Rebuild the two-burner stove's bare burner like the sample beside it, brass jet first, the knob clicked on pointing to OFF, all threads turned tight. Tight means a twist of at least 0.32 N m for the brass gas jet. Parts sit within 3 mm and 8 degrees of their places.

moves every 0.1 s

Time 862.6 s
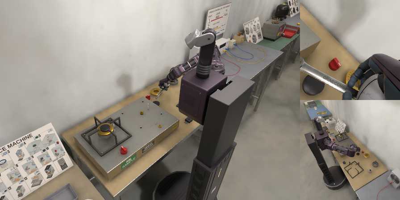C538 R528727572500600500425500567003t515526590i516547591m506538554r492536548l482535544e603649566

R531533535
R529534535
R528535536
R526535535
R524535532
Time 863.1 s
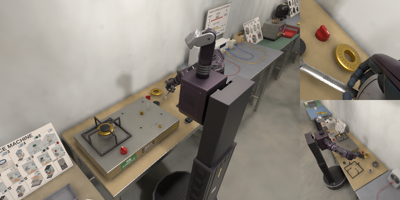C538 R542743588500600500425500567003t515526590i516547591m506538554r492536548l482535544e610656563

R520534527
R515532520
R511528513
R506521506
R502514502
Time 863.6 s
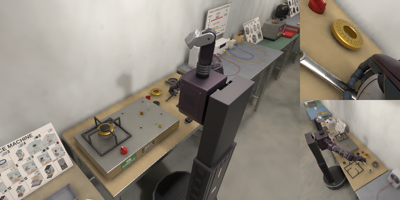C538 R549759598500600500425500567003t515526590i516547591m506538554r492536548l482535544e607665562

R500508500
R500504499
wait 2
Rt501503500i500496498
Rt500501500i500499500
Rt500499500i500501500
Rt500496501i500503500
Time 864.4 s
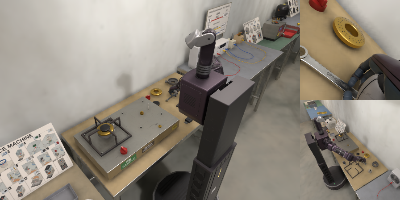C538 R549761598500600500426500567004t515527589i515549592m506538554r492536548l482535544e606667562

Rt500494501i500505500
Rt499492501i499510500m500499504r500498502l500499502
R499500499t499497500i498511500m500500505r500499504l500499503
Ri498509500m500500505l500500503
Rm500500504r500500503l500500502
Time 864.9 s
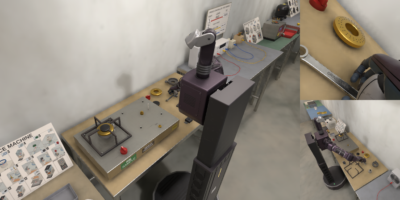C538 R549761598500600500426500567016t514520590i514559590m506537559r492534552l482534547e606667562

Rt500501500i500499500m500499503r500499503l501499503
Rt501503500i501494500m500499500r500500501l501499501
Rm500500497r500500498l501500498
R500498499m500500497l500500498
R500495499t500503500i500498500m500500497r500500498l500500498
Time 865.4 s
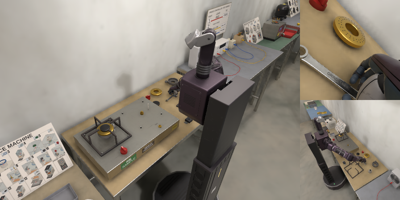C538 R549761598500600500426500567010t515523590i515555590m506537559r492534552l482533547e606667562

R500491499t499498500i499503501m500500504r500499502l500499503
R500489499
R500488499t500497501r500500502l500500503e501488503
R500489499r500500501
R499491500r500500501
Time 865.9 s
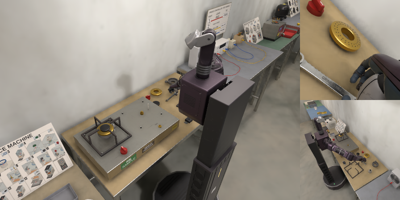C538 R549757598500600500426500567013t514521590i514557591m506537562r492533554l482533550e607663563

R499495499r500500501
R500498499
hold
hold
hold
Ri500501502
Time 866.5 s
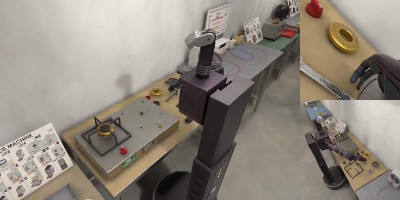C538 R549755598500600500426500567014t514521591i514558591m506537563r492533555l482533550e607662563

Rt500495507i500508509m499501509
Rt500486512i501519513m498511528
Rt501475512i505526510m499537540
Rt499475506m500548531
Ri504508500m502541513
